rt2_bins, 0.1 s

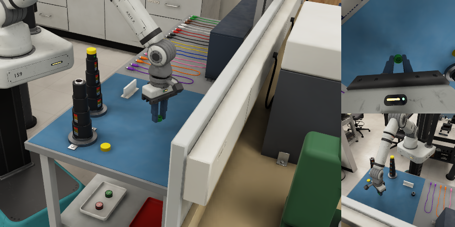R 651 184 48, 1 0 -100, -7 -100 0, 23. Base. Camera 1400 -607 732, -56 64 -52, 72 69 6

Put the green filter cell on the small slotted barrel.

0 122 117 142 128 128 128 227 128 128 128
